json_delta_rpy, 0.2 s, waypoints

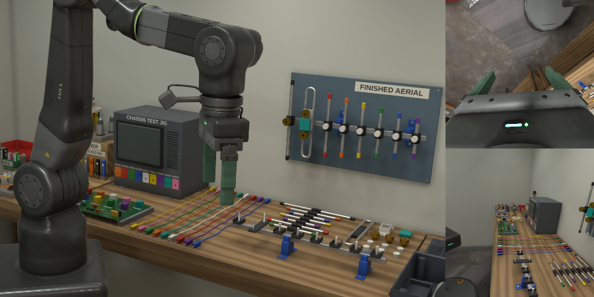R 336 -354 354, 0 0 -100, 0 100 0, 110. Base. Camera 99 -1245 644, 26 94 -24, 97 -25 4

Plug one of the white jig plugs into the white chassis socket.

{"arm": {"position": {"x": -0.3, "y": 0.1, "z": -17.7}}, "base": {"forward": 0.2, "left": -0.9, "turn_left": 0.0}}
